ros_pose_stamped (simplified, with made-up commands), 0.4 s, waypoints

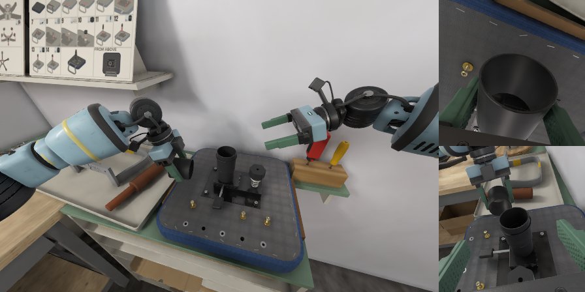R 537 -135 280, 15 90 -41, 99 -16 0, 100. L 536 122 146, -1 -31 -95, 100 -9 2, 66. Base. Head 0 35. Camera 185 0 486, 82 0 -57, 0 -100 0
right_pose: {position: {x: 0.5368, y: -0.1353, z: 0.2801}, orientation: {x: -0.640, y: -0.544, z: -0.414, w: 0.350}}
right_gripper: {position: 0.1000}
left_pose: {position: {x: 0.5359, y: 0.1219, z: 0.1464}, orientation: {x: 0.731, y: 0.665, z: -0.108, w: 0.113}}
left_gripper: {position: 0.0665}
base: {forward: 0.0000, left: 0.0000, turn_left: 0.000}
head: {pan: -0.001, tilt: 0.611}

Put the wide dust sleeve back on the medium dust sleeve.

right_pose: {position: {x: 0.5372, y: -0.1354, z: 0.3021}, orientation: {x: -0.638, y: -0.550, z: -0.411, w: 0.348}}
left_pose: {position: {x: 0.5351, y: 0.1123, z: 0.1808}, orientation: {x: 0.888, y: 0.453, z: -0.055, w: 0.052}}
left_gripper: {position: 0.0566}
base: {forward: 0.0000, left: 0.0002, turn_left: 0.001}
